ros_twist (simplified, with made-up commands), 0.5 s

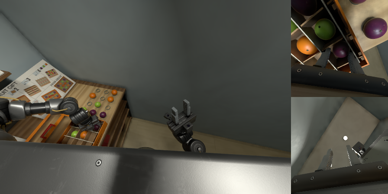R 286 -109 482, 18 30 94, -56 82 -15, 40. L 317 385 60, 0 0 -100, 57 -82 0, 51. Base. Camera 121 4 781, 56 3 -83, 5 -100 0

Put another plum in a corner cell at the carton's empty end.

right_twist: {linear: {x: 0.000, y: 0.000, z: 0.000}, angular: {x: 0.00, y: 0.00, z: 0.00}}
right_gripper: {position: 0.040}
left_twist: {linear: {x: 0.053, y: 0.032, z: 0.108}, angular: {x: 0.00, y: 0.00, z: 0.00}}
left_gripper: {position: 0.046}
cmd_vel: {linear: {x: 0.000, y: 0.000}, angular: {z: 0.000}}
